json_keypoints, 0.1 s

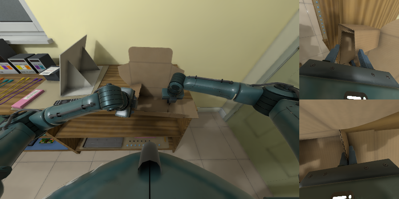R 539 -120 818, 35 0 -94, 0 -100 0, 2. L 436 83 899, 59 -13 -79, 78 -17 61, 59. Base. Head 0 45. Camera 108 1 1262, 71 0 -71, 0 -100 0
{"right": {"points": [497.9, -120.3, 930.2, 539.3, -109.1, 817.6, 539.4, -131.4, 817.6]}, "left": {"points": [364.3, 98.5, 994.4, 466.1, 76.6, 923.0, 405.1, 89.6, 875.3]}, "base": [0.0, 0.0, 0.000], "head": [0.001, 0.786]}

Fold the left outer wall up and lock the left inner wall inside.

{"right": {"points": [497.8, -121.4, 915.6, 538.2, -111.2, 802.6, 538.4, -131.4, 802.7]}, "left": {"points": [365.3, 112.6, 992.7, 477.5, 82.7, 928.9, 389.7, 106.4, 862.6]}, "base": [0.1, -0.1, 0.000]}
